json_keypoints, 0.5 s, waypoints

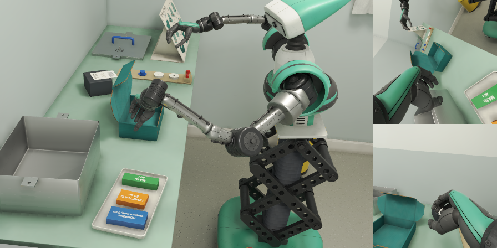R 527 -232 1108, 45 55 -71, 88 -13 45, 25, tips 14 27 124, 21 67 125, 5 67 126, -12 68 122, -28 69 109. L 583 357 1042, 44 -2 -90, 7 100 1, 30, tips 15 -24 125, 21 -69 125, 4 -69 125, -13 -69 122, -27 -72 109. Base. Camera 387 1567 1814, 3 -85 -53, -99 -7 7
{"right": {"points": [473.5, -297.4, 1192.9, 507.1, -228.6, 1097.8, 546.9, -234.5, 1118.2], "thumb": [14.4, 26.9, 124.4], "index": [20.7, 66.6, 125.0], "middle": [4.6, 67.4, 125.8], "ring": [-12.5, 67.7, 121.6], "little": [-27.8, 69.4, 109.4]}, "left": {"points": [529.7, 358.8, 1149.1, 584.7, 381.4, 1041.9, 581.3, 331.7, 1041.3], "thumb": [15.2, -24.2, 124.6], "index": [21.2, -69.0, 125.3], "middle": [3.8, -68.9, 125.3], "ring": [-12.8, -69.5, 121.5], "little": [-27.5, -71.9, 109.4]}, "base": [0.0, 0.0, 0.000]}

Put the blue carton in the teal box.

{"right": {"points": [474.2, -296.9, 1191.8, 507.3, -228.2, 1096.3, 547.5, -234.2, 1116.9], "thumb": [14.5, 27.0, 124.4], "index": [20.6, 67.4, 124.9], "ring": [-12.5, 67.5, 121.5], "little": [-28.0, 68.8, 109.6]}, "left": {"points": [527.3, 396.1, 1170.4, 574.5, 417.8, 1059.3, 570.8, 367.8, 1059.3], "thumb": [15.0, -24.1, 124.6], "middle": [3.8, -68.7, 125.2], "ring": [-12.8, -69.7, 121.6], "little": [-27.1, -71.1, 108.9]}}
